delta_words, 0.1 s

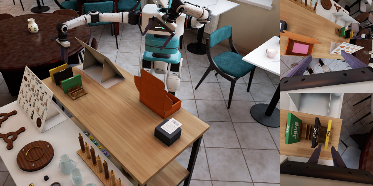R -578 991 1573, -11 99 -10, -67 0 74, 43. L 84 688 1317, -49 87 10, -77 -48 42, 128. Base. Camera 1943, 0 64 77, 100 -1 0

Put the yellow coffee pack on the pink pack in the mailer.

R left 6 down 32 near 6 cw 1 tipright 1 L right 0 B500500500
